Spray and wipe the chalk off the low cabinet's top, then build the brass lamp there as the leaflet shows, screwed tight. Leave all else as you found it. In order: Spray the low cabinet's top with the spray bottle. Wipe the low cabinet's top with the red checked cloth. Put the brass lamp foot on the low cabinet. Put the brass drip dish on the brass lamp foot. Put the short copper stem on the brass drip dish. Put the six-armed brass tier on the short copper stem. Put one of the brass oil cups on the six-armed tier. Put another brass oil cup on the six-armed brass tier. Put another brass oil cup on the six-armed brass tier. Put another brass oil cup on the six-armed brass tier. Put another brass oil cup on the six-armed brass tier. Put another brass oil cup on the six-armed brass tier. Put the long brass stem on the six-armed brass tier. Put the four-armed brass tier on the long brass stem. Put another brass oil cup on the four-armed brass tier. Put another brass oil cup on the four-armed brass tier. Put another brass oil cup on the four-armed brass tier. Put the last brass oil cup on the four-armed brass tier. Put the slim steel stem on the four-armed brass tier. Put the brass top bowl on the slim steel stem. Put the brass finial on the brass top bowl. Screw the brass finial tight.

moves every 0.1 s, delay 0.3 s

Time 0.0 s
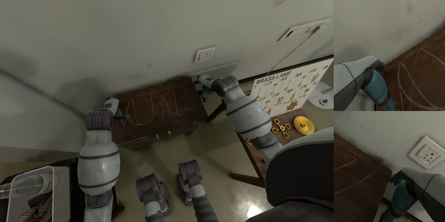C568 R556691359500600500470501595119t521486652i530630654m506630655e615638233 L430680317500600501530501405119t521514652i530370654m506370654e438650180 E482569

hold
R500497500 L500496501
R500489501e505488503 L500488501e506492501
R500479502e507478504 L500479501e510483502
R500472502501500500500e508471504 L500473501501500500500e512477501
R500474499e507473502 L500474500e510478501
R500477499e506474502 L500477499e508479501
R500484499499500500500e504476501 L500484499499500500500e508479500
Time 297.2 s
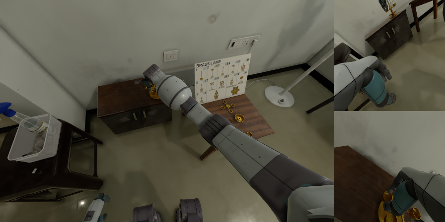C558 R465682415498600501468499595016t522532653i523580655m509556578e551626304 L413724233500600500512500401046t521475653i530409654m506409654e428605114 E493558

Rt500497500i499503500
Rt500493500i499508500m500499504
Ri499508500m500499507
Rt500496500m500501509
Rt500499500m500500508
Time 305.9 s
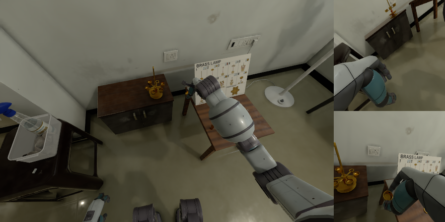C558 R534662384474596509534501594014t522535653i523583655m509556579e600641261 L413724233500600500512500401046t521475653i530409654m506409654e428605114 E493558

R471505550501482501500
R471506550501482501500
R471506550501482501500
R469507548501482501500
R467507546501483501500
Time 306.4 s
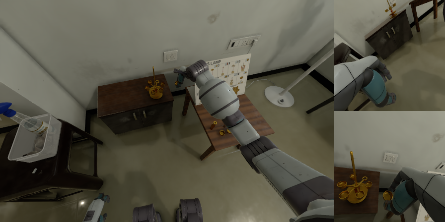C558 R518663408473596501507501600014t522535653i523583655m509556579e590633285 L413724233500600500512500401046t521475653i530409654m506409654e428605114 E493558

R461508539501485501500
R455509530501488500500
R457510518501493500500
R465508508501497500500
R479507502
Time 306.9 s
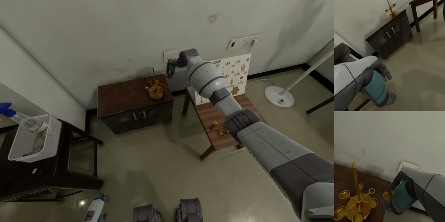C558 R502666431473596492477501597014t522535653i523583655m509556579e574619308 L413724233499600500512500401046t521475653i530409654m506409654e428605114 E493558

R490504500
R498501500
R500500499501500501500
hold
hold
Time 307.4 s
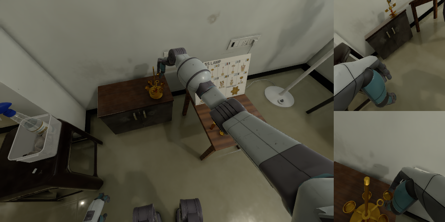C558 R487669436474596491470501596014t522535653i523583655m509556579e560614314 L413724233500600500512500401046t521475653i530409654m506409654e428605114 E493558

hold
R495510498499500501500
R491519495499500502500
R490527494
R494527497499500501500
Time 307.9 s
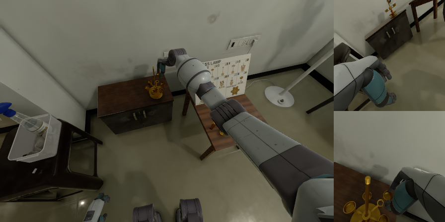C558 R487669436473596492470500596014t522535653i523583655m509556579e561615314 L413724233500600500512500401046t521475653i530409654m506409654e428605114 E493558

R497523499
R498516500
R500508499
hold
hold
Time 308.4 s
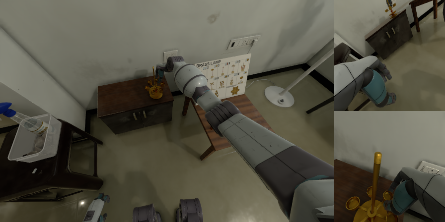C558 R483681434471595490470501595014t522535653i523583655m509556579e556616313 L413724233500600500512500401046t521475653i530409654m506409654e428605114 E493558

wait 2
Rt500505499i501495499
Rt501500500i500499500
Rt500499500i500501500
hold
Rt500499500i500501500
Rt500499500i500501500
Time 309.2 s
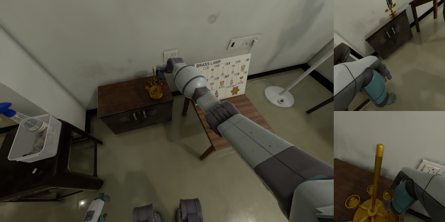C558 R483683434471595490470501595015t522535653i523583655m509556579e555617312 L413724233500600500512500401046t521475653i530409654m506409654e428605114 E493558

Rt500495500i499505500m500500501
Rt500492500i499506500m500499506
Rt500493500m500498509
Ri500502500m500498509
Rm500500507
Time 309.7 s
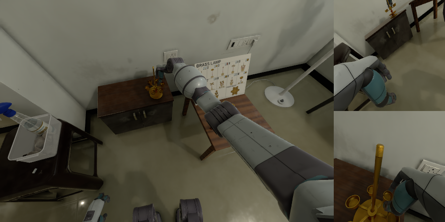C558 R483683434471595490470501595019t522532653i522586655m509556579e555617312 L413724233500600500512500401046t521475653i530409654m506409654e428605114 E493558

Rm500500505
R500495500
R500484500m500500502
R508475501
R523471501e526499500
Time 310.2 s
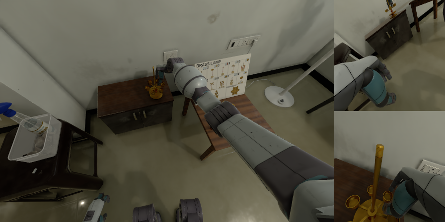C558 R483683434471595490470501595027t522525653i522591655m509554591e555617312 L413724233500600500512500401046t521475653i530409654m506409654e428605114 E493558

R538476496500501501500i500499500e539504493
R548483486500502502500t500504499i500495499
R549491473501503504500t500501500i500498500
R546498462501504505500t500501500i500498500
R541502455501504505500t500504500i501495500m500500498
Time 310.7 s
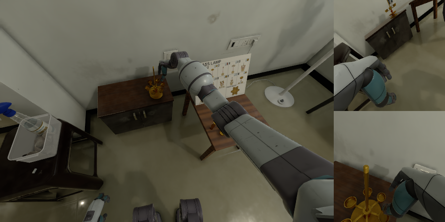C558 R491672434471595491471500596027t522525653i522591655m509554592e565617312 L414724233500600500512500401046t521475653i530409654m506409654e428605114 E493558

R539504453501504506500t500499500i500499500m500500501
R539505452501505506500t500501500i500501500
R540505452501505506500
R539505453501505505500
R539504453500506505500
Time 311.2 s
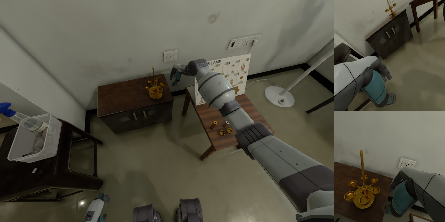C558 R513670416464593496478496597021t522529653i523585655m509554591e590629291 L413724233500600500512500401046t521475653i530409654m506409654e428605114 E493558

R539504453500507504500
R540504454499507503500
R540504454499508502500
R540503455499509502500
R541502455498511501500
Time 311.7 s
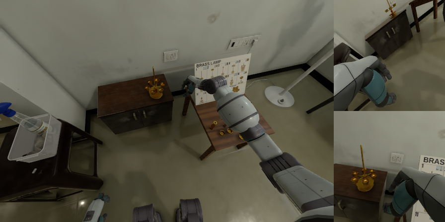C558 R532671393456590502489492599023t522528653i522588655m509554593e609635263 L413724233500600500512500401046t521475653i530409654m506409654e428605114 E493558

R541501456497512500500
R541501456497513498500
R541501457497513497500
R542501457496514497500
R543501457495514497500
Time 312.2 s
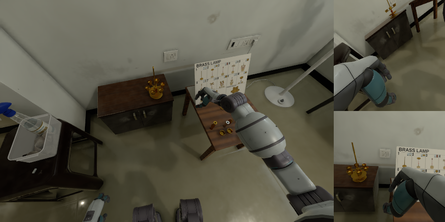C558 R552672371455589508506494600023t522528653i522588655m509554593e622635236 L413724233500600500512500401046t521475653i530409654m506409654e428605114 E493558

R542504458496514497500
R540509459496512497500e505489451
R534514464497508498500
R526515474498504498500
R516513484499502499500
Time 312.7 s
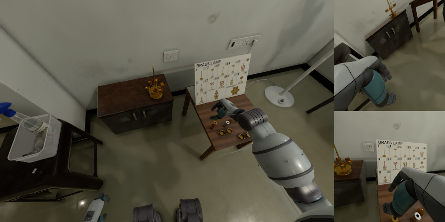C558 R572672350462591513528498596023t522528653i522588655m509554593e626632209 L413724233500600500512500401046t521475653i530409654m506409654e428605114 E493558

R507507493
hold
hold
hold
R495508503
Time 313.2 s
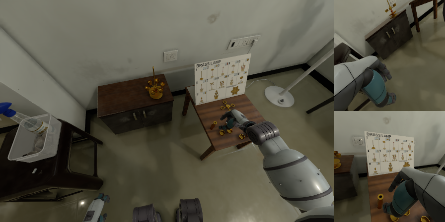C558 R583677338464592513536500593023t522528653i522588655m509554593e627628195 L413724233500600500512500401046t521475653i530409654m506409654e428605114 E493558

R489515505
R485522507
R485522506
R490521504
R495517502
R499510500
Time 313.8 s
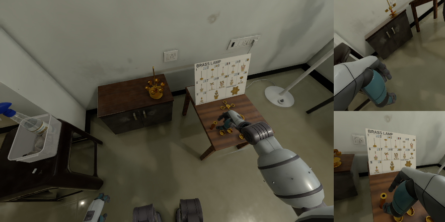C558 R580682340465593513536500593023t522528653i522588655m509554593e624631197 L413724233500600500512500401046t521475653i530409654m506409654e428605114 E493558

hold
hold
Ri500498500
Rt499504500i500495500
Rt500508500i501492500
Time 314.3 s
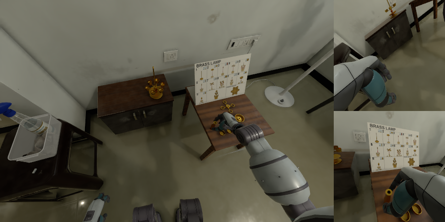C558 R577689341465593513536500593023t522528653i522588655m509554593e620634198 L413724233500600500512500401046t521475653i530409654m506409654e428605114 E493558

Rt500510500i501490500
Rt500510500i501489500
Rt500509500i501490500
Rt500508500i501495500
Rt500501499i500497498m500500499
Rt501506497i502491496m500500497
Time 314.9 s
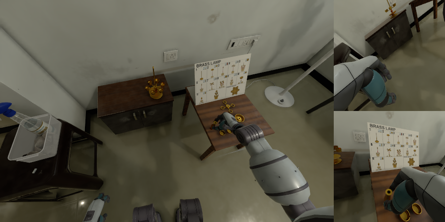C558 R577689341465593513536500593008t522538653i523577655m509554593e620634198 L413724233500600500512500401046t521475653i530409654m506409654e428605114 E493558

Rt501511496i502485495m500499496
Rt501513496m500499496
R500500500t501514496m500500496
Ri502487496m500500496
Rm500500496
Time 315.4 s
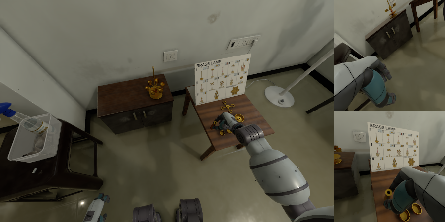C558 R577689341465593513536500593005t522539653i524574654m509554591e620634198 L413724233500600500512500401046t521475653i530409654m506409654e428605114 E493558

Rt502514496m500500496
hold
R500499500m500500496
R500496500
R500493500
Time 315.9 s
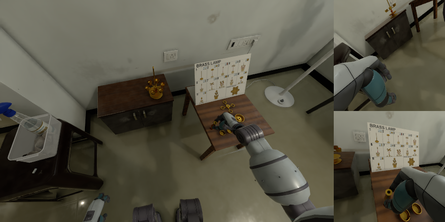C558 R577689341465593513536500593004t521539653i524574655m509554585e620634198 L413724233500600500512500401046t521475653i530409654m506409654e428605114 E493558

R500491500m500501498
R500493500
R501496501
Rm500501499
hold
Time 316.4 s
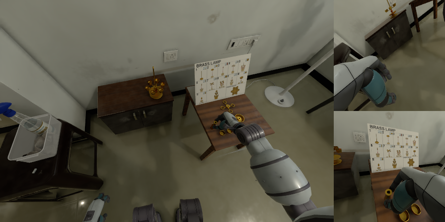C558 R577687341465593513536500593004t521539653i524574655m509554581e620634198 L413724233500600500512500401046t521475653i530409654m506409654e428605114 E493558

hold
R500489499
R499477500
R493463506500499500500
R485457514500497500500
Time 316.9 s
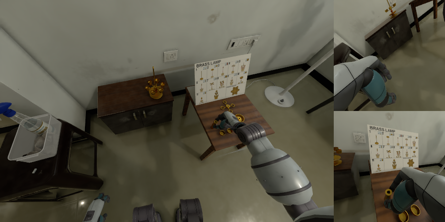C558 R577686341465593513536500593005t521539653i524574655m509556579e621634198 L413724233500600500512500401046t521475653i530409654m506409654e428605114 E493558

R474458524500496500500
R467464531500495500500
R462468536500494500500e496508556
R462469537500493500500
R462470536500493500500
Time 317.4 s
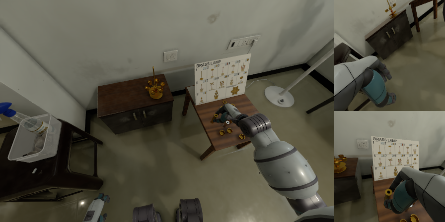C558 R572670346464593512533500594005t521539653i524574655m509556579e623633206 L413724233500600500512500401046t521475653i530409654m506409654e428605114 E493558

R461470536500494501500
R461470536500494501500
R461471537500494500500
R461472536500493500500
R460472537501493500500
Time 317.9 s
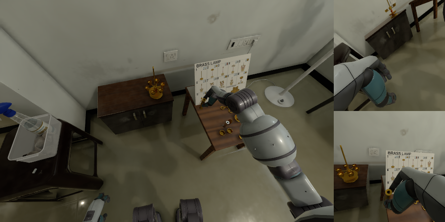C558 R553655364464593508523500597005t521539653i524574655m509556579e619637235 L413724233499600500512500401046t521475653i530409654m506409654e428605114 E493558

R460472537501494501500
R460473538500494501500
R459475537500494500500
R459476538501494500500
R459477538501494500500
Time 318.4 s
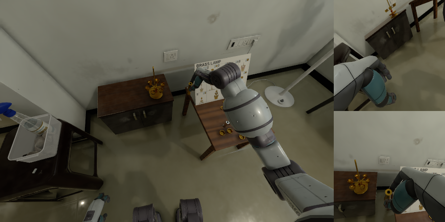C558 R533642382463593504512500599005t521539653i524574655m509556579e607637263 L413724233499600500512500401046t521475653i530409654m506409654e428605114 E493558

R459477538501493501500
R458477538501493500500
R458478538501494500500
R458480538500495500500
R458484535500496501500
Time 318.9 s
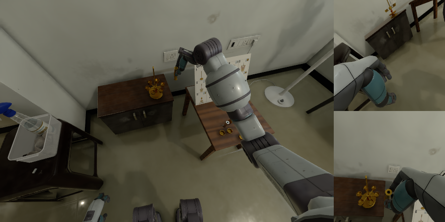C558 R513630401462593500501501600005t521539653i524574655m509556579e591630288 L413724233500600500512500401046t521475653i530409654m506409654e428605114 E493558

R464489527
R473495518501499500500
R486499509
R496500503
hold
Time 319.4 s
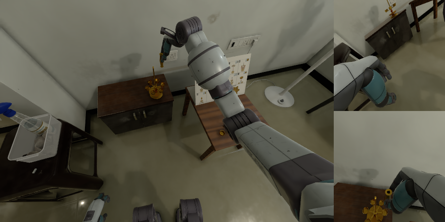C558 R492621418463593496492501600005t521539653i524574655m509556579e573620307 L414724233500600500512500401046t521475653i530409654m506409654e429605114 E493558

R501499499501500501500
hold
R500500500
Rt503514496
R495500500
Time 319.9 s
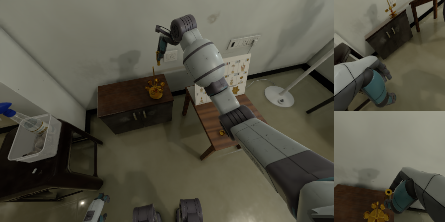C558 R489621421463593497491500600005t521539653i524574655m509556579e570619309 L413724233500600500512500401046t521475653i530409654m506409654e428605114 E493558

R487500499499500501500
R479502499499500502500
R478505499499500502500
R483508499
R491509499500500501500
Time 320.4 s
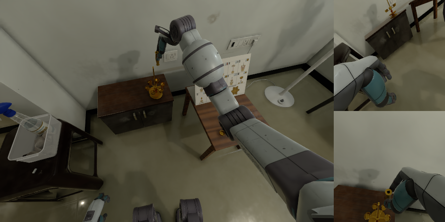C558 R487621421462592496491500600005t522539653i524574655m509556579e568619309 L413724233500600500512500401046t521475653i530409654m506409654e428605114 E493558

R498510500e502503497
R501510500
R501509500
hold
hold
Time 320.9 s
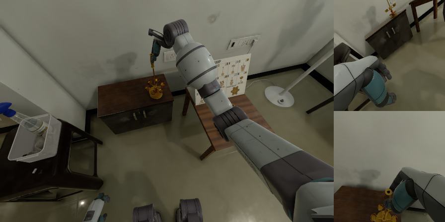C558 R480625420460591496491501600005t523539653i524574655m509556579e564620309 L414724233500600500512500401046t521475653i530409654m506409654e428605114 E493558

hold
hold
hold
hold
R500510500
